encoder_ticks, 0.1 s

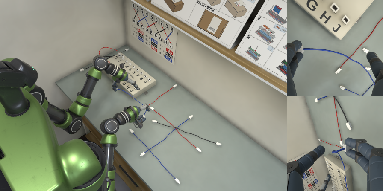R joints -46 -1 121 115 55 56, 539 29 131, 76 2 -65, -65 8 -75, 38, tips 0 -28 145, 12 27 147, -12 27 147. L joints 14 17 115 45 -96 129, 589 249 114, 25 -10 -96, 57 -79 23, 122, tips 0 70 145, 12 -69 147, -12 -69 147. Torso joints 519. Base. Camera 4 -576 1218, 43 49 -76, 75 -66 0
1524,2040,3422,3356,2677,2685,38,0,-28,145,12,27,147,-12,27,147,2212,2236,3362,2560,961,3518,122,0,70,145,12,-69,147,-12,-69,147,519,0,0,2048

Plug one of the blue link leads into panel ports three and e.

1514,2065,3426,3437,2735,2611,38,0,-28,146,12,26,147,-12,27,147,2246,2176,3435,2506,1072,3624,122,0,70,146,12,-69,146,-12,-69,147,519,0,0,2048
